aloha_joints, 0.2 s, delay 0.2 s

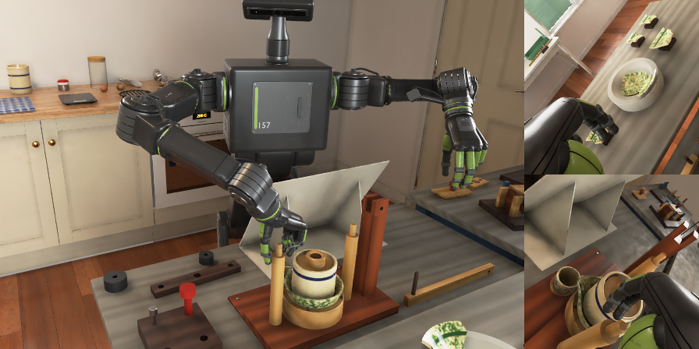R joints 92 29 -105 77 -47 71 93, 463 -80 962, -1 -1 -100, -56 83 0, 41, tips 15 19 124, 24 74 125, 6 75 125, -10 40 66, -21 39 59. L joints 92 87 -77 127 79 -71 34, 410 336 1098, 0 0 -100, -99 14 0, 54, tips 15 -12 124, 24 -81 126, 6 -82 125, -10 -40 66, -22 -39 60. Torso joints 465. Base. Camera 1284 -286 1483, -91 18 -37, 19 98 3
[1.609, 1.518, -1.339, 2.208, 1.383, -1.237, 0.591, 0.57, 0.015, -0.012, 0.124, 0.024, -0.081, 0.126, 0.006, -0.082, 0.125, -0.010, -0.040, 0.066, -0.022, -0.039, 0.060, 1.599, 0.504, -1.834, 1.350, -0.826, 1.248, 1.630, 0.42, 0.015, 0.019, 0.124, 0.024, 0.074, 0.125, 0.006, 0.075, 0.125, -0.010, 0.040, 0.066, -0.021, 0.039, 0.059, 0.465, 0.000, 0.000, 0.000]

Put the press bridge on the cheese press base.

[1.608, 1.518, -1.339, 2.207, 1.383, -1.236, 0.589, 0.57, 0.015, -0.012, 0.124, 0.023, -0.082, 0.126, 0.006, -0.082, 0.125, -0.010, -0.040, 0.066, -0.021, -0.039, 0.060, 1.689, 0.476, -1.784, 1.315, -0.781, 1.419, 1.593, 0.42, 0.015, 0.019, 0.124, 0.024, 0.074, 0.125, 0.006, 0.074, 0.125, -0.010, 0.040, 0.066, -0.021, 0.039, 0.060, 0.465, 0.000, 0.000, 0.000]
